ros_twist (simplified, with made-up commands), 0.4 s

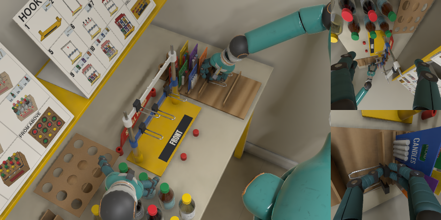R 497 -447 59, 43 0 -90, 90 2 43, 10, tips 0 -13 145, 12 13 146, -12 13 146. L 481 94 303, 36 -54 -76, 93 12 35, 126, tips 0 75 145, 12 -74 147, -12 -74 147. Base. Camera 168 352 1208, 30 -44 -85, -88 -48 -6

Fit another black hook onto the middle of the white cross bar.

right_twist: {linear: {x: -0.005, y: 0.006, z: 0.095}, angular: {x: 0.00, y: 0.00, z: 0.00}}
right_gripper: {position: 0.000}
right_thumb: {thumb_x: 0.000, thumb_y: 0.000, thumb_z: 0.000}
right_index: {index_x: 0.000, index_y: 0.000, index_z: 0.000}
right_middle: {middle_x: 0.000, middle_y: 0.000, middle_z: 0.000}
left_twist: {linear: {x: 0.000, y: 0.000, z: 0.000}, angular: {x: 0.00, y: 0.00, z: 0.00}}
left_gripper: {position: 0.126}
left_thumb: {thumb_x: 0.000, thumb_y: 0.000, thumb_z: 0.000}
left_index: {index_x: 0.000, index_y: 0.000, index_z: 0.000}
left_middle: {middle_x: 0.000, middle_y: 0.000, middle_z: 0.000}
cmd_vel: {linear: {x: 0.000, y: 0.000}, angular: {z: 0.000}}
